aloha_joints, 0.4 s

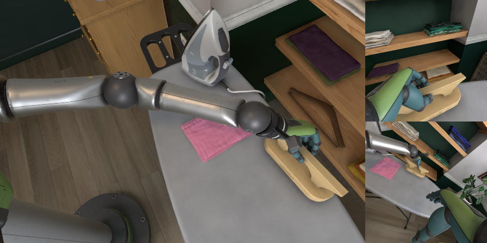R joints 90 26 -64 111 69 -93 51, 492 0 1192, 0 0 -100, 88 48 0, 96, tips 15 -12 123, 21 106 124, 4 106 125, -13 107 122, -28 104 102. L joints 71 28 -57 41 -138 47 -113, 841 343 994, 37 -34 -87, -74 -68 -5, 16, tips 17 -32 123, 21 -64 125, 4 -63 125, -13 -62 122, -27 -62 109. Camera 641 56 1663, -19 44 -88, 97 22 -10
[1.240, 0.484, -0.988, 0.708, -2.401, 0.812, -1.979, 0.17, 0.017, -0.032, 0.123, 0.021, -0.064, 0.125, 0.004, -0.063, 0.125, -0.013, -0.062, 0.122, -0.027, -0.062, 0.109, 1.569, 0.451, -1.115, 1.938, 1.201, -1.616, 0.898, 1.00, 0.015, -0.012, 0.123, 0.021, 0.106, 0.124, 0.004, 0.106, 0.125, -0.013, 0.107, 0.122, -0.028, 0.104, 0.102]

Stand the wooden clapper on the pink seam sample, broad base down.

[1.173, 0.688, -0.933, 1.087, -2.411, 0.973, -1.884, 0.01, 0.019, -0.064, 0.109, 0.020, -0.046, 0.119, 0.005, -0.054, 0.122, -0.012, -0.057, 0.120, -0.028, -0.060, 0.109, 1.569, 0.451, -1.115, 1.940, 1.201, -1.616, 0.899, 1.00, 0.015, -0.012, 0.123, 0.021, 0.106, 0.124, 0.004, 0.106, 0.125, -0.013, 0.107, 0.122, -0.028, 0.104, 0.102]
